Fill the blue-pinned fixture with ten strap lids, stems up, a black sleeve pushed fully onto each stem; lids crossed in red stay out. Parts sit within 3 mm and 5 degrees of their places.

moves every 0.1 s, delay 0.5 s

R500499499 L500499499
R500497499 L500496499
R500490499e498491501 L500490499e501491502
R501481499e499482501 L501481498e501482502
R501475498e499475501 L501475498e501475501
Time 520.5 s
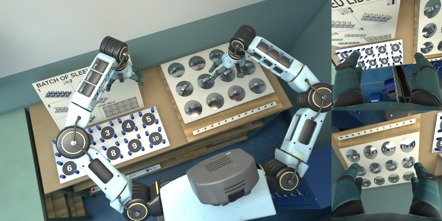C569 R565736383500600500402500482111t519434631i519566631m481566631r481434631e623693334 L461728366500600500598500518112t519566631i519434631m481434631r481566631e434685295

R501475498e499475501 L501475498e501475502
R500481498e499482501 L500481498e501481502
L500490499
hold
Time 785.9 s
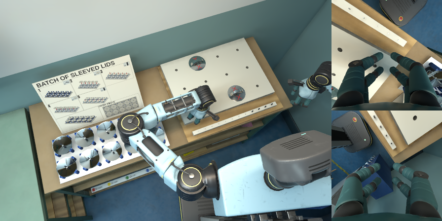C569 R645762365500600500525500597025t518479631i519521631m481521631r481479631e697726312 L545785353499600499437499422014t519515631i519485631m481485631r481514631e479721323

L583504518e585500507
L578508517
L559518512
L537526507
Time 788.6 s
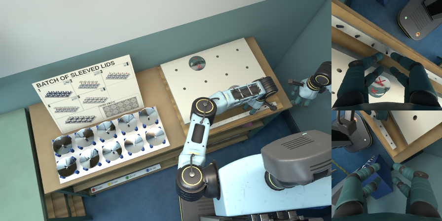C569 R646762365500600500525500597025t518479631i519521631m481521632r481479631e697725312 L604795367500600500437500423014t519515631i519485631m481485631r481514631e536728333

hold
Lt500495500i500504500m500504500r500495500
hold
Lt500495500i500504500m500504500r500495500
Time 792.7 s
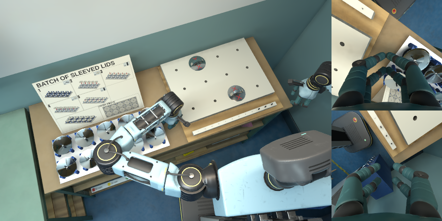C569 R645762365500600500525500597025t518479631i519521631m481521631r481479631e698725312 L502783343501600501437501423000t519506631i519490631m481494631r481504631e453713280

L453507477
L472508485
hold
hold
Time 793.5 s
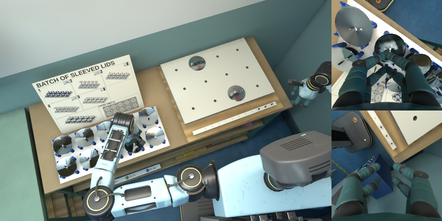C569 R645762365500600500525500597025t518479631i519521631m481521632r481479631e697726312 L461785325501600500437501423000t519506631i519490631m481494631r481504631e454706252

L501499500
L502499500
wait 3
L501500499
hold
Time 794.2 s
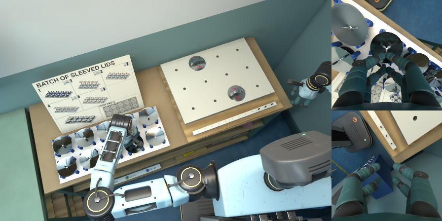C569 R645762365500600500525500597025t518479631i519521631m481521632r481479631e697726312 L461785325500600500437500423000t519506631i519490631m481494631r481504631e454706252

hold
L500503498
L499506497
L499509497
L499509498
L500507499
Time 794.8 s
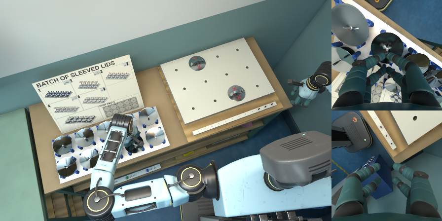C569 R645762365500600500525500597025t518479631i519521631m481521632r481479631e697726312 L461785325500600500437500423000t519506631i519490631m481494631r481504631e454706252

hold
hold
hold
hold
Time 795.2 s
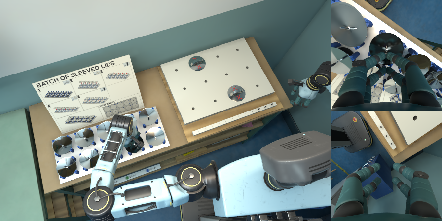C569 R645762365500600500525500597025t518479631i519521631m481521632r481479631e697726312 L461788324500600500437500423000t519506631i519490631m481494631r481504631e454707252

L500502499t500480488i500529483m500526483r500474482
L500505499t500475484i500535476m500533476r500467475
L500507499i500536475m500533475r500466474
L501507499i500536474
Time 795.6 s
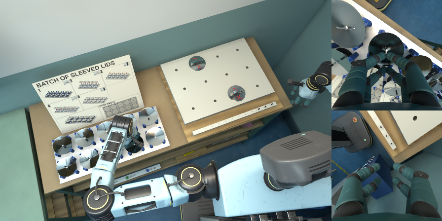C569 R645762365500600500525500597025t518479631i519521631m481521631r481479631e697726312 L461789324500600500437500423000t519506631i519490631m481494631r481504631e454707253

L500508499
L500509500
L500509500
L500509500
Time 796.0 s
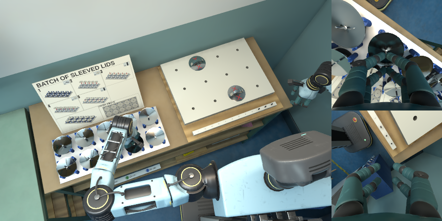C569 R645762365500600500525500597025t518479631i519521631m481521631r481479631e697726312 L461789324500600500437500423000t519505630i519490631m481494630r481504630e454707253

hold
hold
hold
L500504499t500481489i500528483m500526483r500473482
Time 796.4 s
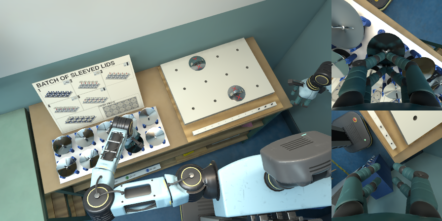C569 R645762365500600500525500597025t518479631i519521631m481521631r481479631e697726312 L461791324501600500437500423000t519505630i519491631m481494630r481504630e454707254

L500502499t500493497i500510496m500510495r500490495
L500500499t500501500i500499500m500499500r500501500
L500496499t500503500i500497500m500497500r500503500
L501488499t500505500i500495500m500495500r500505500
L503480500t500508500i500493500m500494500r500508500
L517475507i500495500r500508500
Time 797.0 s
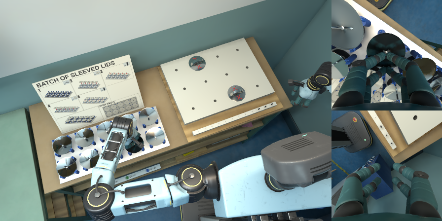C569 R645762365500600500525500597025t518479631i519521631m481521632r481479631e697726312 L461792324501600500437500423000t519506630i519490631m481494630r481504631e454707254

L534475514i500499500
L553482524t500501500m500498500
L566491529i500502500
L574498531
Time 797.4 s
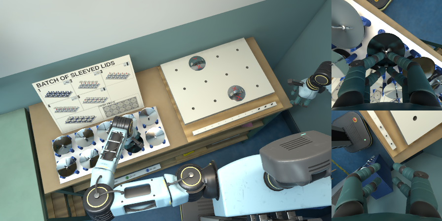C569 R645762365500600500525500597025t518479631i519521631m481521631r481479631e697726312 L461789325500600500437500423010t519511630i519485631m481489631r481509631e454707253

L578500531
L580501529
L580501527e512517572
L581501525e520514575
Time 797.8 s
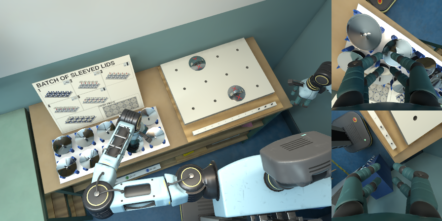C569 R645762365500600500525500597025t518479631i519521631m481521631r481479631e697726312 L474783331500600500437500423015t519515631i519484631m481486631r481515631e453708260

L582501523
L582501521
L583502519
L583502519
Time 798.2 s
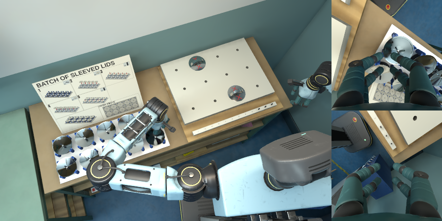C569 R645762365500600500525500597025t518479631i519521631m481521631r481479631e697726312 L499783341500600499437499422014t519515631i519485631m481485631r481515631e453714282

L583502518e556512561
L583501519e562508556
L582501519
L582501519
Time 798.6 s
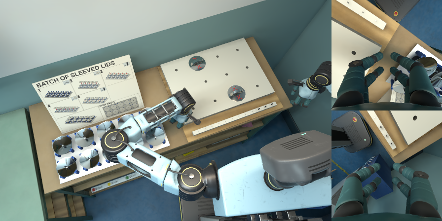C569 R645762365500600500525500597025t518479631i519521631m481521632r481479631e697726312 L525784348499600499437499422014t519515631i519485631m481485631r481515631e463718305

L582501518
L582501518
L582501518
L582501519
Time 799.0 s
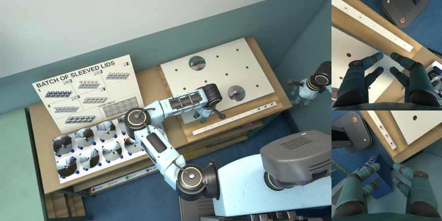C569 R645762365500600500525500597025t518479631i519521631m481521631r481479631e697726312 L552785355499600499437499422014t519515631i519485631m481485631r481515631e482722325

L582502519e587498504
L580505519
L575509518
L555515513
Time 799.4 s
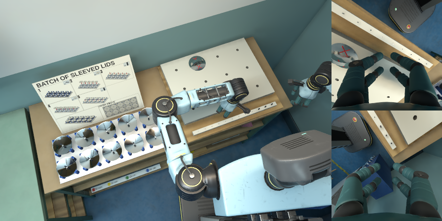C569 R646762365500600500525500597025t518479631i519521631m481521632r481479631e698726312 L578785361499600499437499422014t519515631i519485631m481485631r481515631e507724335

L532514507
hold
hold
hold
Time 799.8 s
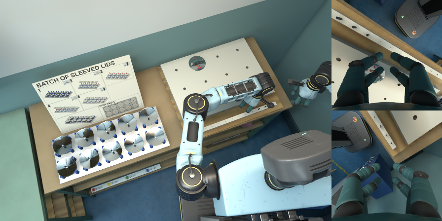C569 R646762365500600500525500597025t518479631i519521631m481521632r481479631e697726312 L604787368499600498437498422014t519515631i519485631m481485631r481515631e536724334

hold
L499500499
hold
hold
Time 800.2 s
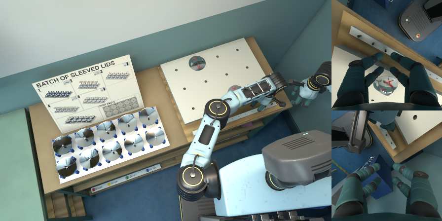C569 R645762365500600500525500597025t518479631i519521631m481521631r481479631e697726312 L612790370500600499437499422014t519515631i519485631m481485631r481515631e547725331

hold
L497500498
L497500498
hold
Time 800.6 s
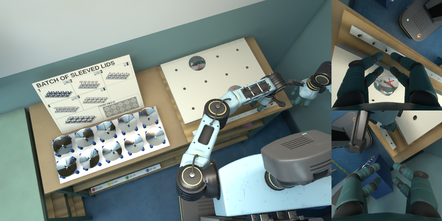C569 R646762365500600500525500597025t518479631i519521631m481521631r481479631e697726312 L612790370500600500437500423014t519515631i519485631m481485631r481515631e547725331

hold
hold
R504492500
R509483502
R517471505
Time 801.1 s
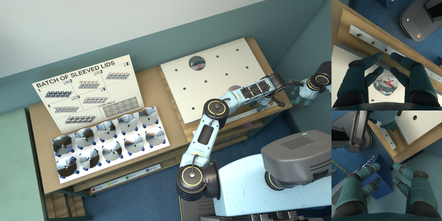C569 R645762365500600500525500597025t518479631i519521631m481521632r481479631e697726312 L612791370500600500437500423014t519515631i519485631m481485631r481515631e546725331

R522463507e504482500
R521463507e504483500
R517469506e503484501
R511480503e501491501
Re500494502
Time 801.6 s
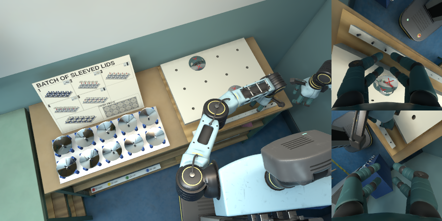C569 R647760365500600500525500597025t518479631i519521631m481521632r481479631e698725312 L612791370500600500437500423014t519515631i519485631m481485631r481515631e546725331

hold
hold
hold
R499499499
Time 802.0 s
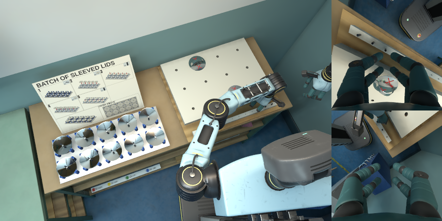C569 R654749368500600500525500597025t518479631i519521631m481521632r481479631e699720312 L612791370500600500437500423014t519515631i519485631m481485631r481515631e546725331

L497499499 B500499500
L494499498 B500496500
L491499498 B500493500
L488499498 B500490500
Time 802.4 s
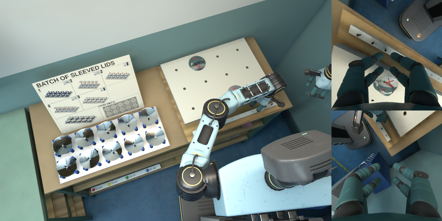C569 R655747368500600500525500597025t518479631i519521631m481521632r481479631e699718312 L612791370500600500437500423014t519515631i519485631m481485631r481515631e546725331

L486499497 B500488500
L484499497 B500488500
L485499497 B500489500
L486499498 B500492500
L490500498 B500496500
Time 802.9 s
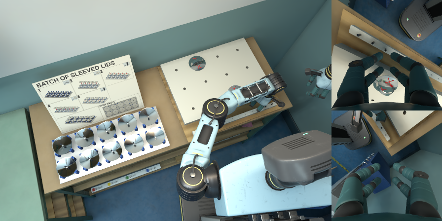C569 R657747369500600500525500597025t518479631i519521631m481521631r481479631e702718312 L612791370500600500437500423014t519515631i519485631m481485631r481515631e546726332

hold
hold
hold
hold
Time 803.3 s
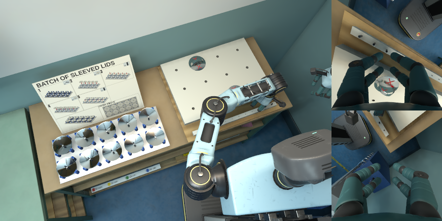C569 R662747369500600500525500597025t518479631i519521631m481521632r481479631e706718313 L613791370500600500437500423014t519515631i519485631m481485631r481515631e544726334

L500501499
L501507499
L503514500
L503519500
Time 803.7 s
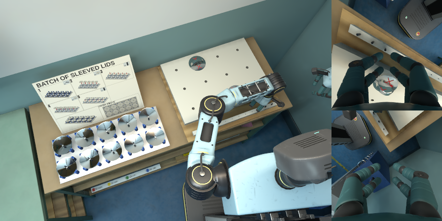C569 R662747369500600500525500597025t518479631i519521631m481521632r481479631e707718313 L611791370500600500437500422014t519515631i519485631m481485631r481515631e543726335

L503519499
L502514499
hold
hold
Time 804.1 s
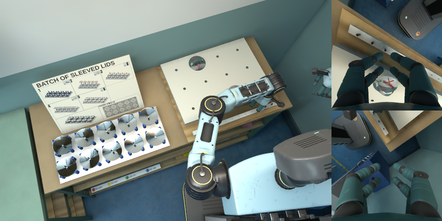C569 R662747369500600500525500597025t518479631i519521631m481521632r481479631e707718313 L612792370500600500437500423014t519515631i519485631m481485631r481515631e544727334

hold
hold
hold
hold
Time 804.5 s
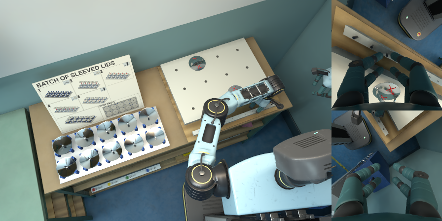C569 R662747369500600500525500597025t518479631i519521631m481521632r481479631e707718313 L613798370500600500437500423014t519515631i519485631m481485631r481515631e547729333

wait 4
L498498499
hold
hold
hold
Lt500496500i500505500m500504500r500496500
hold
Li500505500r500496500
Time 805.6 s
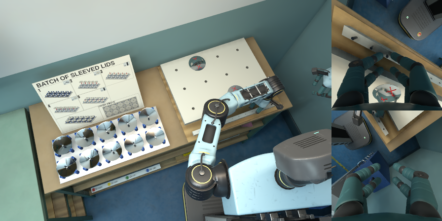C569 R662747369500600500525500597025t518479631i519521631m481521632r481479631e707718313 L613798370500600500437500423014t519515631i519485631m481485631r481515631e547729333

Lt500496500i500505500m500504500r500496500
Li500505500m500504500r500496500
Lt500496500i500505500m500504500r500496500
Lt500501500i500500499m500504500r500496500
Li500500499m500504500r500496500
